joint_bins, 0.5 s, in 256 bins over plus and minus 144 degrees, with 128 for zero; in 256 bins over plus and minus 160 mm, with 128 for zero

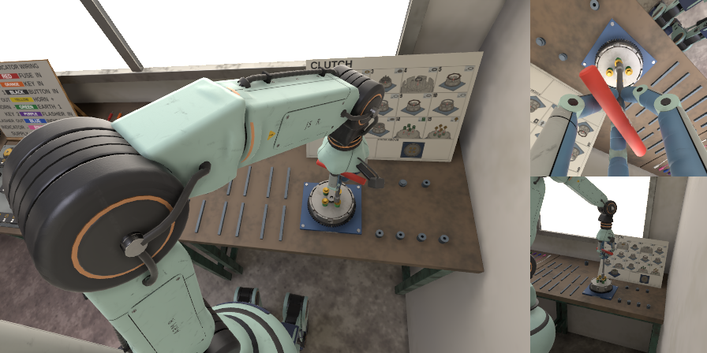R joints 35 5 110 7 57 -138, 329 -230 225, 0 0 -100, -17 99 0, 4, tips 0 -9 146, 10 6 146, -9 4 146. Torso joints 236. Base. Camera 21 -212 810, 45 23 -87, 15 -97 -18

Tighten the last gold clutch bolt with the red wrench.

128 128 128 128 128 126 0 128 128 128 128 128 128 128 128 128 128 128 128 128
